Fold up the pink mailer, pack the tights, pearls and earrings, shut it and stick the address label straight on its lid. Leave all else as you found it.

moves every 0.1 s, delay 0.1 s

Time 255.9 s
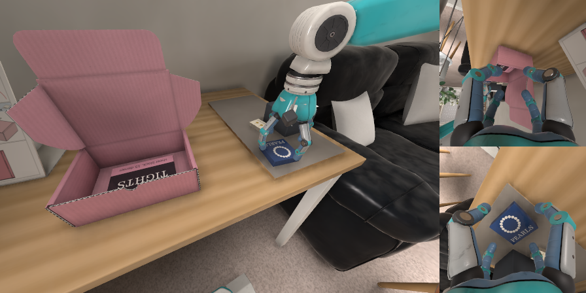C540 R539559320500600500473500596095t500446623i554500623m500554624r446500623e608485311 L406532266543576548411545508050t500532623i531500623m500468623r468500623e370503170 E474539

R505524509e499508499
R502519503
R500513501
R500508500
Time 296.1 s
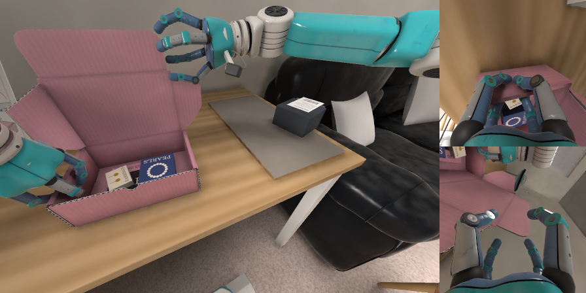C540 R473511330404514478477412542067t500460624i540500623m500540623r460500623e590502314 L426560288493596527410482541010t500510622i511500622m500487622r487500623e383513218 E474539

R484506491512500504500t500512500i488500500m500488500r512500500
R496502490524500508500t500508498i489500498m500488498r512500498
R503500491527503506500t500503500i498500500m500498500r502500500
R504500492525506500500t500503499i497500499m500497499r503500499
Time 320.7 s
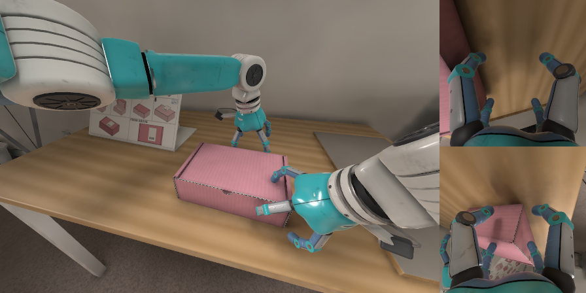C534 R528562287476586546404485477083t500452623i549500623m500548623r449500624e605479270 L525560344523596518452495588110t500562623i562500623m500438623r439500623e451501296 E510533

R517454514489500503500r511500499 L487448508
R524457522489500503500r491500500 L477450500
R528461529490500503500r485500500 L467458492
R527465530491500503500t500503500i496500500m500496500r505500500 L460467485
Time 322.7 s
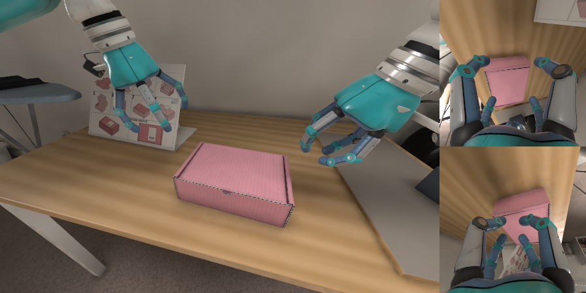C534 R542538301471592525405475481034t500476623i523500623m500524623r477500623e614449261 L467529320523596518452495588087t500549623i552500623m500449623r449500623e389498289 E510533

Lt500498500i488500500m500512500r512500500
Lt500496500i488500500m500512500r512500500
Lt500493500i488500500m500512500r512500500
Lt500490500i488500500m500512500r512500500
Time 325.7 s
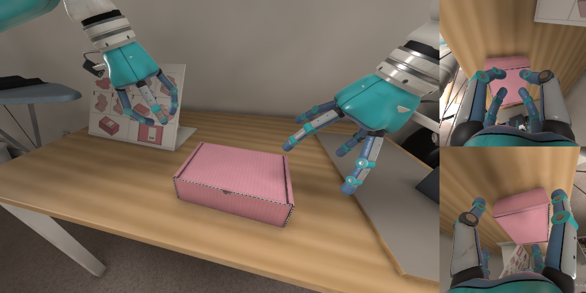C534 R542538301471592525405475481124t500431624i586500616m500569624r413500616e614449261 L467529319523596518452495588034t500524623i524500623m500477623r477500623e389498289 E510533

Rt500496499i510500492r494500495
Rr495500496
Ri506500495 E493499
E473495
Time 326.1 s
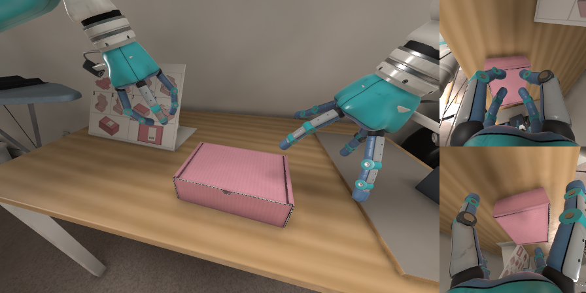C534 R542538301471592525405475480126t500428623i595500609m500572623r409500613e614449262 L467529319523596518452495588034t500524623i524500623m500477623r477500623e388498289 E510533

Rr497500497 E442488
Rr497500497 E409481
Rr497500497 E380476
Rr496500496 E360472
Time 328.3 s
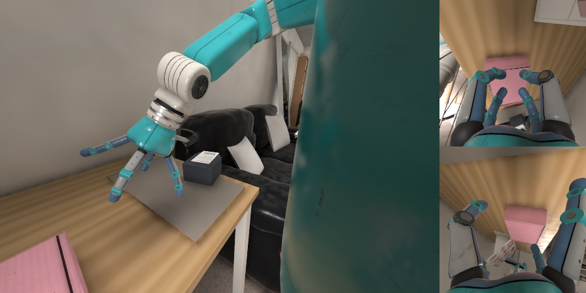C520 R460539311444581485518495402099t500443624i596500608m500555624r408500612e540454353 L397536228492596528401495488034t500524623i524500623m500477623r477500623e397505144 E441520

R537490538515485517500t500505500m500489500
R536490538515486516500t500507500m500489500
R535492540517486516500t500508500m500489500
R533493541518487516500t500508500m500488500
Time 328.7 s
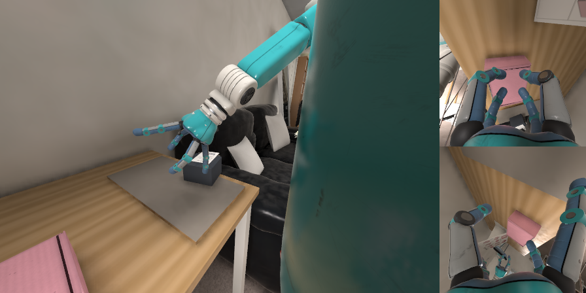C520 R475535329428569489537525410078t500451624i596500608m500542624r408500612e571455347 L397536228492596528401495488034t500524623i524500623m500477623r477500623e397505144 E441520

R526496532514491512500t500508500m500488500
R519499521510494508500t500507500m500487500e524505488
R514501516508495507500t500511500m500488500
R512499517507496507500t500512500m500494500
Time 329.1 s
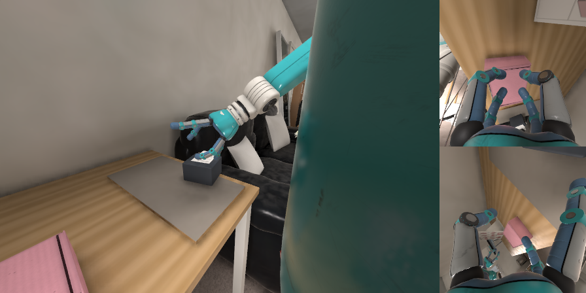C520 R484535340420559492542545421054t500461624i596500608m500528624r408500612e584457340 L397535228492596528401495488034t500524623i524500623m500477623r477500623e397505144 E441520

R516500521509495508500t500513499m500495499
R524502531515494511500t500503499m500495499
R530503540519493514500t500509497i498500502m500484494r497500498
R534504545522493515500t500505500i501500500m500499500r496500496
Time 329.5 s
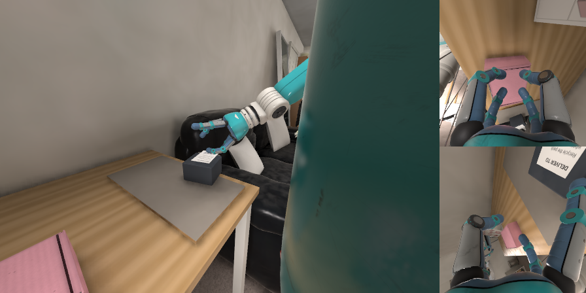C520 R493535353412548494540566436035t500472622i596500609m500520622r407500612e589459337 L397535228491596528401495488034t500524623i524500623m500477623r477500623e397505144 E441520

R534504545524493515500t500503501m500504501
R534503545525495514500t500499501
R533502545525496514500t500501500m500504501
R532502545525497514500t500501500
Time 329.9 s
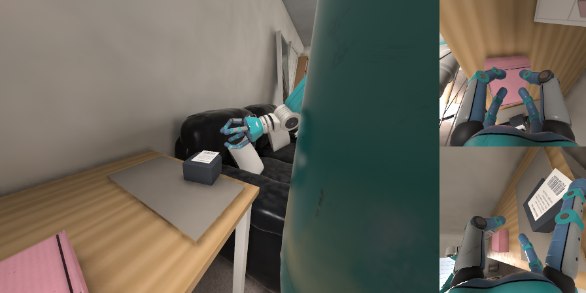C520 R507537372404529499527590467035t500475623i596500609m500523623r404500608e580458343 L397535228491596528401495488034t500524623i524500623m500477623r477500623e397505144 E441520

R530505544523497512500e470524521
R527510542515498508500e479534516
R523520538508499504500e482542513
R506534524503500502500e485548509 Le500500499
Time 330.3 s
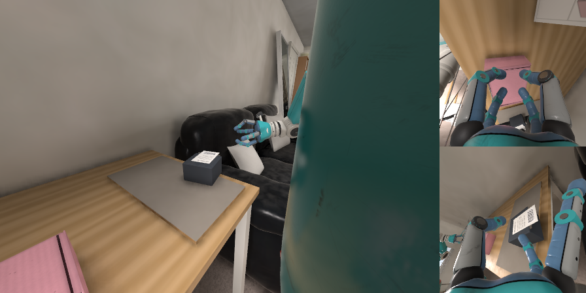C520 R519543390401516501516598489034t500476623i595500609m500524623r404500608e569472351 L397535228491596528401495488034t500524623i524500623m500477623r477500623e397505144 E441520

R493538510e490545504
R494524502
hold
R500499500
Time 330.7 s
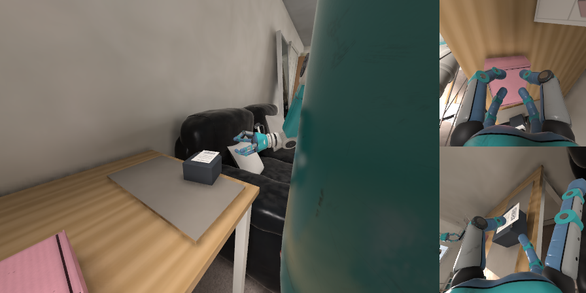C520 R517554392401515502515598489034t500476623i595500609m500524623r404500608e566484352 L397535228491596528401495488034t500524623i524500623m500477623r477500623e397504144 E441520

hold
R496501500
R483506498500501500500
R471512497500502500500
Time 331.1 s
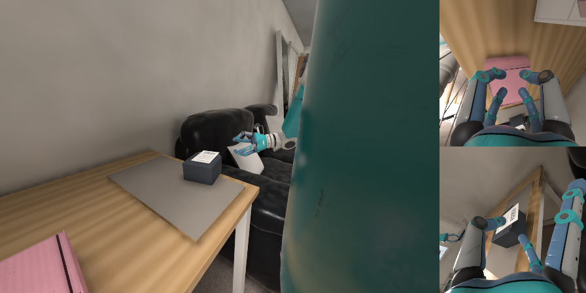C520 R514555392401515502515598489034t500476623i595500609m500524623r404500608e565485352 L397535228491596528401495488034t500524623i524500623m500477623r477500623e397504144 E441520

R466515497500503500500
R467514497500503499500
R468509497
R472505498t500505500i501500499m500495500
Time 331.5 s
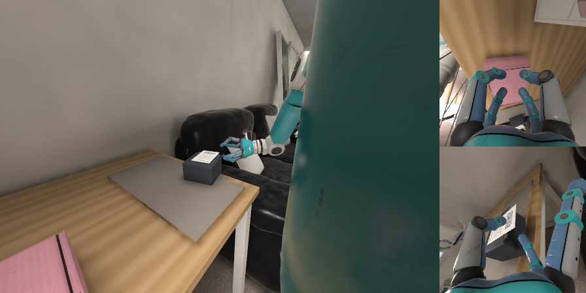C520 R500561391401516506515598489034t500476623i595500609m500524623r404500608e560488353 L397535228491596528401495488034t500524623i524500623m500477623r477500623e397504144 E441520

R480502498
R487501497t500503500m500498500e492501501
Rt500504499i501500499m500493498r500500501e494500501
R499498499t500501499m500498499
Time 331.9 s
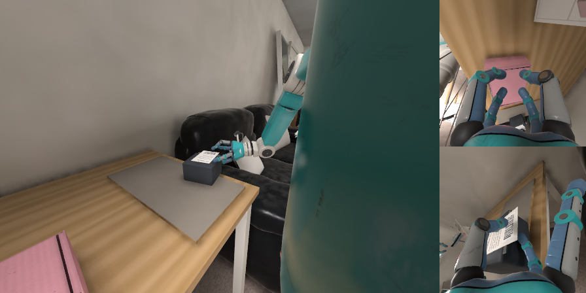C520 R493563390401516506515598489025t500481623i595500610m500519623r404500608e556490354 L397535228491596528401495488034t500524623i524500623m500477623r477500623e397505144 E441520

Rt500506498i500500499m500491497r502500502
Rt500503501i502500498m500497501r501500500
hold
Rt500502502m500499502r499500499
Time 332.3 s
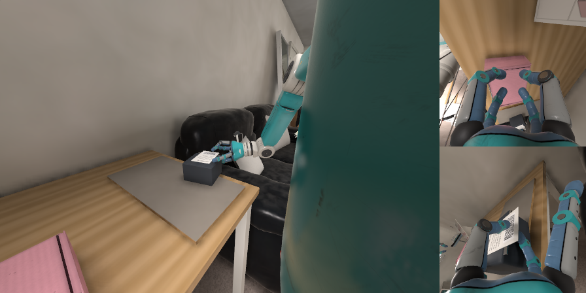C520 R493563390401516506515598489016t500485623i594500611m500514623r405500609e556489354 L397536228492596528401495488034t500524623i524500623m500477623r477500623e397505144 E441520

Rt500504500m500496500
Rt500505500m500495500
Rt500506500m500495500
Rt500505500m500495500
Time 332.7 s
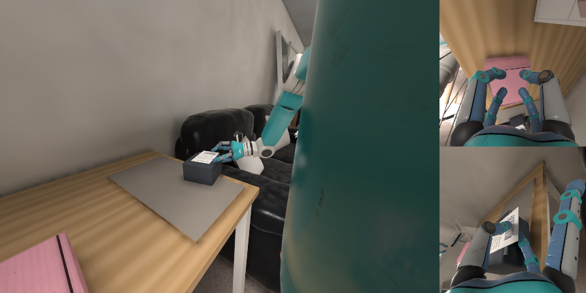C520 R493563390401516506515598489007t500490623i594500610m500510623r404500608e556489354 L397535228491596528401495488034t500524623i524500623m500477623r477500623e397505144 E441520

R500499500t500505500m500495500
Rt500505500m500494500
Rt500502499i502500498m500497499
Rt500506496i501500499m500491494r502500502
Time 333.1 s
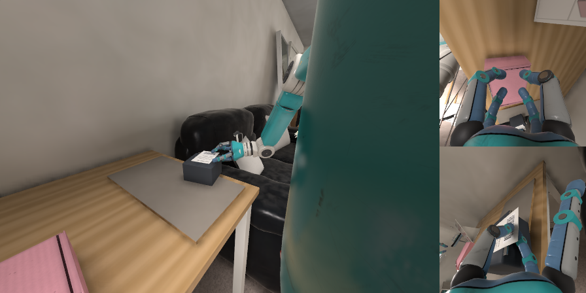C520 R493563391401516506515598489000t500494624i594500610m500506624r404500608e556489354 L397535228491596528401495488034t500524623i524500623m500477623r477500623e397505144 E441520

Rt500511492i498500502m500485489r504500503
R501498500t500513491i495500504m500482487r505500504
R501494500i494500504m500484489r505500504
R502490500i494500504m500483489r505500504
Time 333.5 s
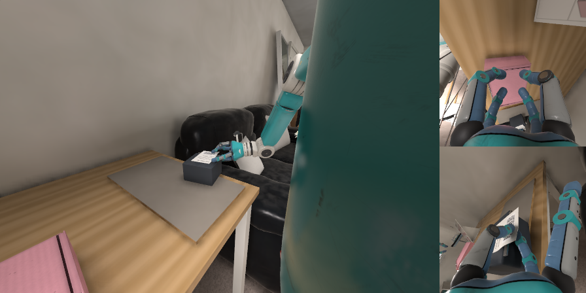C520 R493562390401516506515598489000t500496622i589500614m500504622r409500612e557489354 L397536228492596528401495488034t500524623i524500623m500477623r477500623e397505144 E441520

R502485500i494500504r505500504
R503481502i494500504r506500504
R504477505i494500503r506500504
R504474507500500501500i495500503r506500503
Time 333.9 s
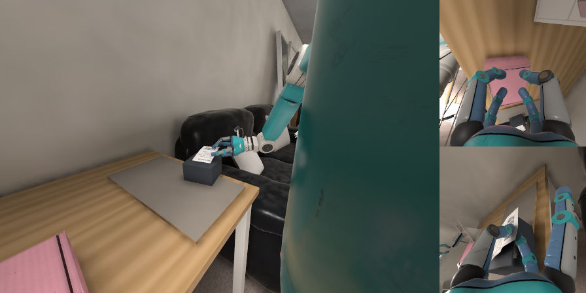C520 R494555392401516506515598489000t500496622i582500619m500504622r415500617e560483354 L397535228491596528401495488034t500524623i524500623m500477623r477500623e397505144 E441520

R504471509i496500502r506500503
R505469510i496500502r506500503
R506467510
R505469508m500484489r504500502
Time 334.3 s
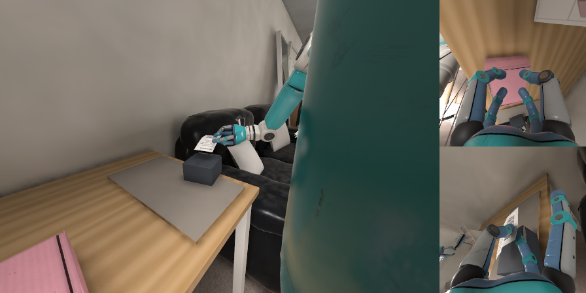C520 R496542396401515506515598489000t500496622i578500621m500504622r421500620e564474353 L397535228491596528401495488034t500524623i524500623m500477623r477500623e397505144 E441520

R503481504i498500501r503500502
hold
R500499500
hold
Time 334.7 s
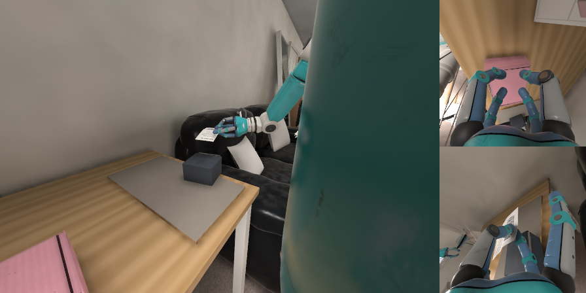C520 R496538397401515506515598489000t500496622i576500622m500504622r424500622e566472352 L397535228491596528401495488034t500524623i524500623m500477623r477500623e397505144 E441520

E503501
E520508
E549520
E584535
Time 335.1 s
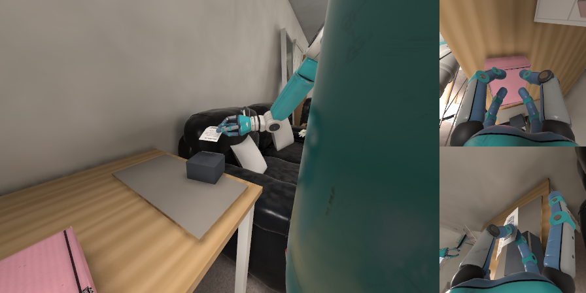C522 R509537397402515513514598488000t500496622i576500622m500504622r424500622e576471346 L398535236494596529400495495034t500524623i524500623m500477623r477500623e391504152 E446521

E614547
E635556
E645560
Rt500511492m500485489 E641558
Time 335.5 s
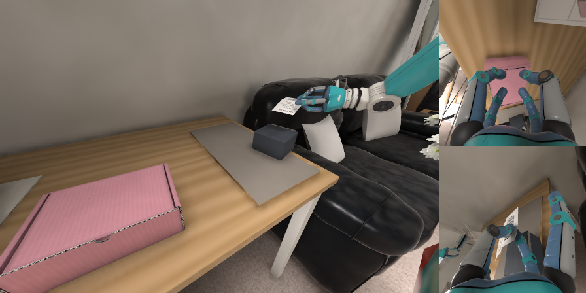C534 R596531369422515561506598483000t500496622i576500622m500504622r424500622e628465291 L419529286509596528411495546034t500524623i524500623m500477623r477500623e371498217 E476534

E625552
E598540
Rm500486490 E562526
Rt500510493m500487490
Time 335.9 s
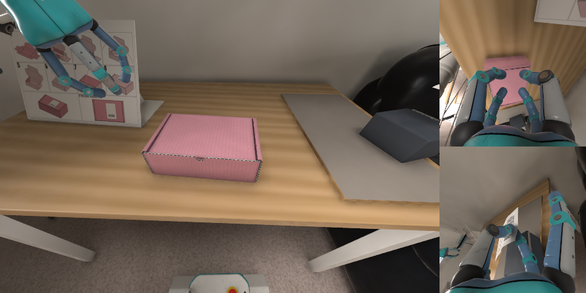C545 R651526311458515589497598482000t500495622i576500622m500504621r424500622e645460228 L456524317521596521442495581034t500524623i524500623m500477623r477500623e381493277 E503545

hold
Rt500509493
Rm500488491
Rt500508493
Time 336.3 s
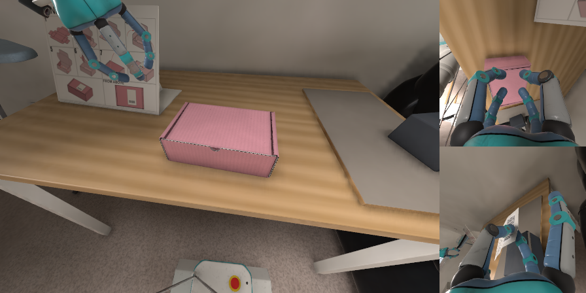C546 R655525305462515591497598482000t500495621i576500622m500504621r424500622e645459222 L459523319522596520445495583034t500524623i524500623m500477623r477500623e384492282 E505546

Rm500489492
R499499499m500488492 Lt500497500i498500500m500502500r502500500
R484499502500495499500t500509495e499497503 L504499497498496498500t500495500i495500500m500504500r504500500
R464498505501489497500t500510495m500488493e499496505 L510499495496492495500t500495500m500505500r504500500
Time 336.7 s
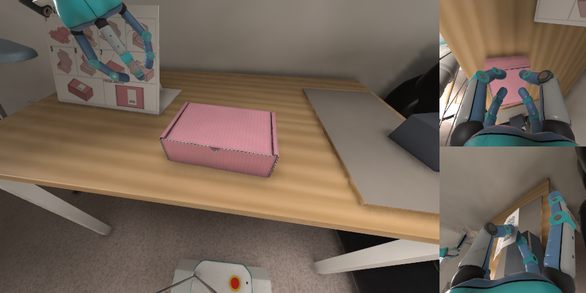C546 R652526305459516590498598482000t500495620i576500622m500504620r424500622e645459222 L460523318522596520443496582030t500522623i522500623m500478623r478500623e384493282 E505546

R453498507502485495500m500487493e498495508 L513500494495491493500t500495500i495500500m500505500r504500500
R452499506502484495500t500511494m500486492 L514500493495491493500t500498499i497500499m500503499r502500499
R451498507502484496500 L514499493494490493500t500490496i486500494m500513494r514500494
R451498507502484496500m500485491 L514500493494490494500t500499499i498500499m500502499r501500499
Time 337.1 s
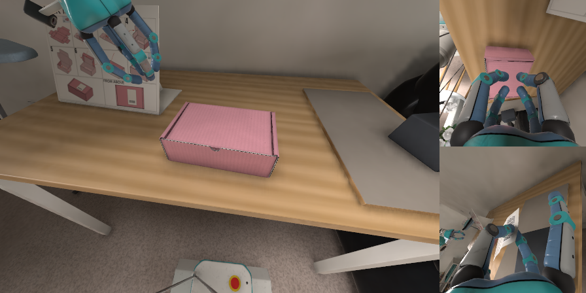C546 R631525308441516579508599486000t500496621i576500622m500504621r424500622e644457226 L466523316529594515432509573018t500515622i515500622m500485622r484500621e387496283 E505546

R452498507503484496500t500510493m500486491 L514500494494491494500t500494497i491500496m500509496r509500496
R451498507504484496500t500511493m500485490 L514500494494491494500t500504502i505500503m500495503r496500503
R451499507504484497500e495502519 L514500494494490494500
R452498507504484497500e494502521 L514500493493491494500
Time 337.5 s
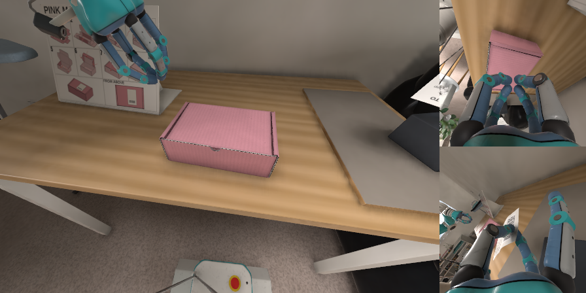C546 R610525311425516564516599494000t500496621i576500622m500504621r424500622e643458232 L472524313536593512424521561016t500515622i514500622m500486622r486500622e391500283 E505546

R452498507504484497500e493502522 L513500493493491494500
R452498507504484497500e492505524 L513499493493491494500
R452498507504484498500e490505526 L513499493493491494500
R452499507504484498500e488506528 L514500493493491494500
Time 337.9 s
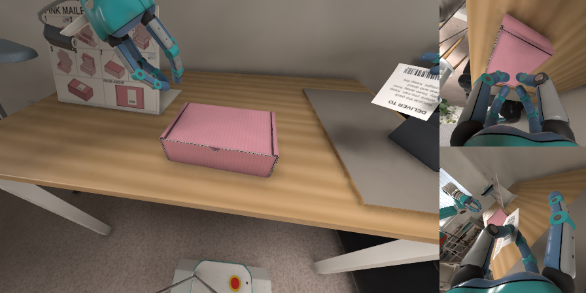C546 R588524314412515545520598505000t500495621i576500622m500504621r424500622e639460242 L478524310542590507419534548020t500517623i516500623m500484623r484500623e394504283 E505546

R451499507505484498500e486505530 L514500494493491495500
R451498507505484499500 L514500494492491495500
R451498507505484500500 L514500494492491495500
R452498507506485500500 L514500493492492495500
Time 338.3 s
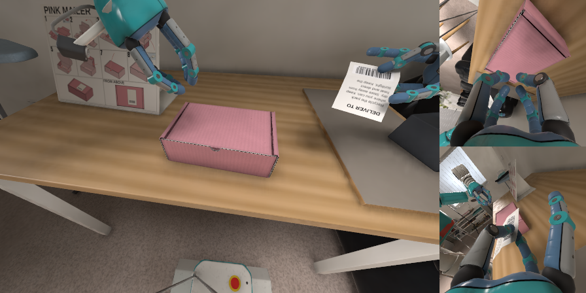C546 R567525316404514524518597517000t500495621i576500622m500504621r424500622e632463255 L485525308548587503417545532020t500517623i516500623m500484623r484500623e398508282 E505546

R451499507506485500500e475507532 L513501493492492495500
R451499507506484500500 L513501494491492495500
R451501507506484501500 L513502494491492495500
R451504507505485501500 L514503494491492496500
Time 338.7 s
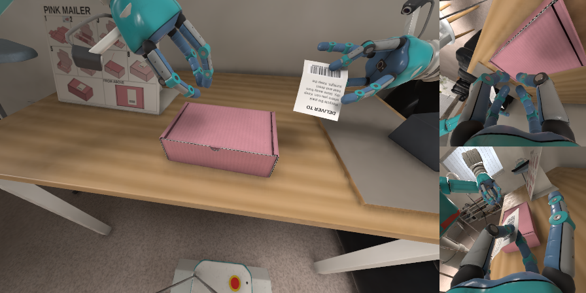C546 R546525319401512502512595529000t500495621i576500622m500504621r424500622e620467269 L491526305555584498417554515020t500517623i516500623m500484623r484500623e402512281 E505546

R452508507504489501500e464516527 L514504495494494497500
R452509507503494501500e466514522 L513505495497496498500
R453510506501498500500e470515517 L511508496
R453511505e471516514 L510510497
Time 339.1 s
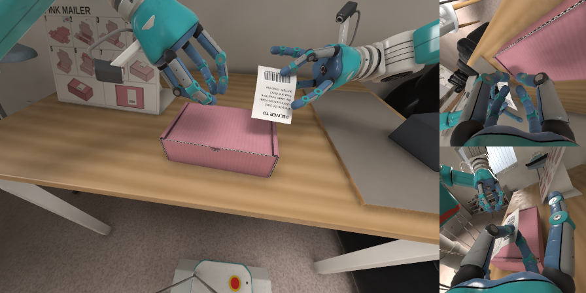C546 R525529322401510491507594534000t500495621i576500622m500504621r424500622e606474278 L496529303557582496418557506020t500517623i516500623m500484623r484500623e406515280 E505546

R453512505e469517513 L510511498
R454512506e468517511 L509511499
R469507503 L505507499500500500500
R488502500
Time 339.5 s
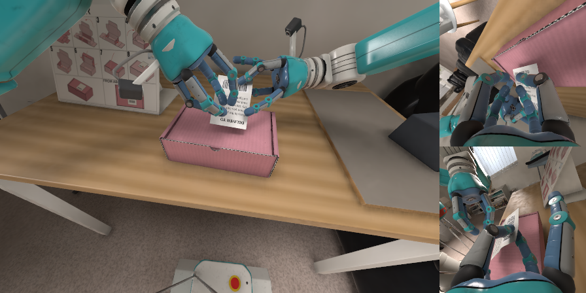C546 R507534324401510491507594533000t500495621i576500622m500504621r424500622e594480283 L500533303557582496418557506020t500517623i516500623m500484623r484500623e408517279 E505546

hold
hold
hold
hold
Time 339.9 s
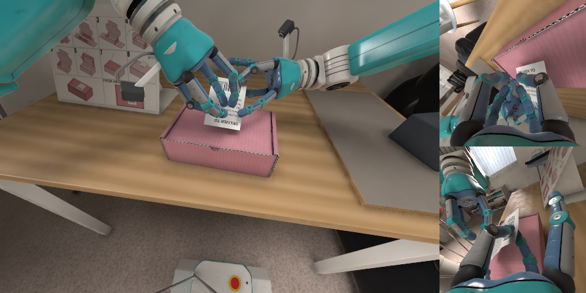C546 R507534324401510492507594533000t500495621i576500622m500504621r424500622e593481283 L500533303557582496418557506020t500517623i516500623m500484623r484500623e408517279 E505546

hold
R501498499
hold
hold
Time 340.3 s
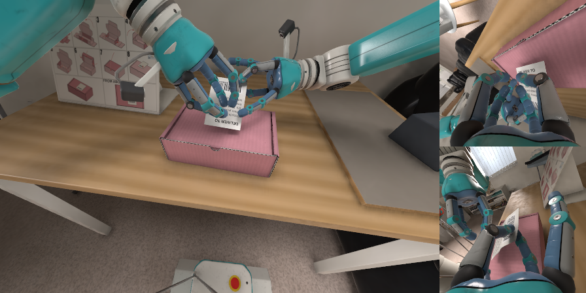C546 R507534324401510492507594533000t500495621i576500622m500504621r424500622e594481283 L500533303557582496418557506020t500517623i516500623m500484623r484500623e408517279 E505546

hold
R499498495499504494500
R498500491498508490500 L501500499
R499505491499506492500 L504505498
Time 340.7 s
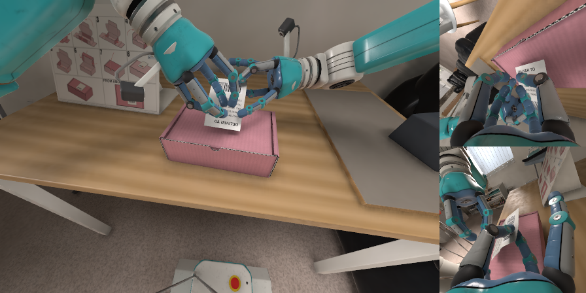C546 R506534322402518497516594532000t500495621i576500622m500504621r424500622e597476282 L500534303557582496418557506020t500517623i516500623m500484623r484500623e408517279 E505546

R499510494499502497500 L507512498
R500511498 L508515499
R500509499500500500500 L508514499
R500506498 L505514498
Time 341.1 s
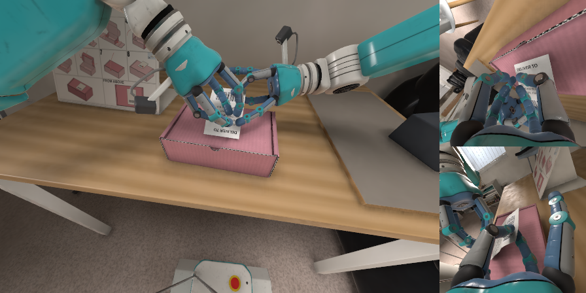C546 R506539321402520499519593530000t500495621i576500622m500504621r424500622e597479282 L503540303557582496418557506020t500517623i516500623m500484623r484500623e410520277 E505546

R499502497 L502512499
R499500497 L500511500
R499499496 L500509500
R499498495 L499510499
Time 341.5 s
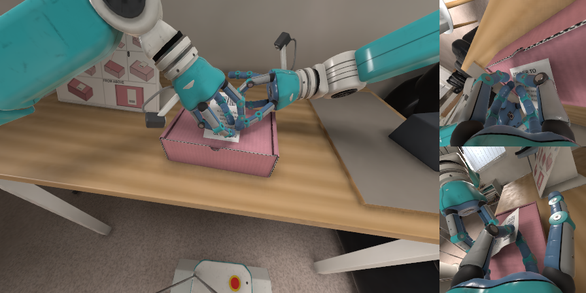C546 R506540320402521499520593531000t500495621i576500622m500504621r425500623e598480282 L504545303558582496419558506021t500517623i516500623m500483623r484500623e410521276 E505546

R498497495e504504497 L499513499
L499511501500499501500
L499506501m500503500
hold
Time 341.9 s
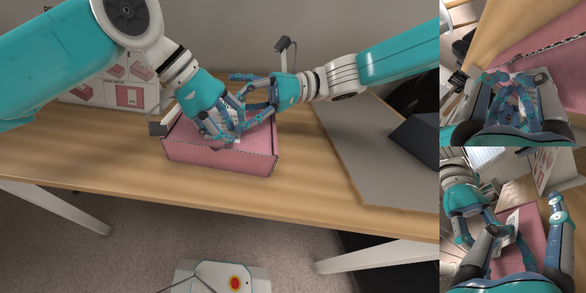C546 R506541320402521500520592533000t500496621i576500622m500504621r428500624e599482281 L504548302558581496419558506021t500515622i516500623m500481623r484500623e410523274 E505546

Lt500502501m500504500
Rt500509495m500488493r498500499
Rt500503499m500496498r499500500 Lt500503501m500505500
Rt500499500m500501500r499500500 Lt500503502
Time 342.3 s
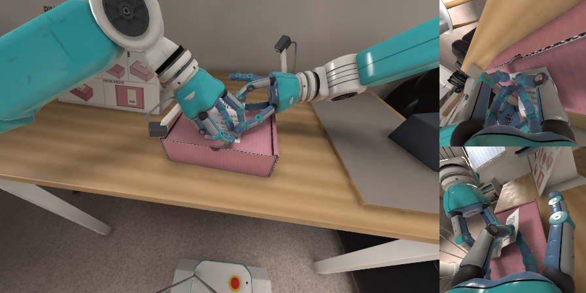C546 R506541320402521500520592533000t500495622i576500622m500505622r429500624e599482281 L504548302558581496419558506021t500515622i516500623m500481623r484500623e410523274 E505546

Rt500498500m500502500r499500500 L499504501t500503502m500505500
Rt500497499m500503499r499500499 Lt500503502
Rt500496500m500504500r499500499 Lm500505499
Rt500493501i510500495m500508501r484500492 Lt500506502
